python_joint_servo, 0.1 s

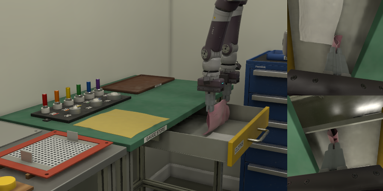R joints 6 71 5 97 0 6 -96, 440 -227 842, 1 0 -100, -100 -1 -1, 3. L joints -30 66 25 69 1 21 -61, 436 -25 844, -1 0 -100, 100 1 -1, 2. Torso joints 856. Base. Camera -116 1399 1262, 50 -83 -23, -86 -52 -1
right.servo_j([0.099, 1.246, 0.096, 1.689, -0.004, 0.101, -1.673])
right.gripper.move(0.003)
left.servo_j([-0.515, 1.144, 0.436, 1.199, 0.014, 0.366, -1.059])
left.gripper.move(0.002)
torso.move(0.856)
base.move(0.000, 0.000, 0.000)

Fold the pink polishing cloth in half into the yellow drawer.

right.servo_j([0.104, 1.264, 0.125, 1.704, -0.018, 0.037, -1.664])
right.gripper.move(0.000)
left.servo_j([-0.533, 1.153, 0.465, 1.216, 0.018, 0.312, -1.045])
left.gripper.move(0.001)
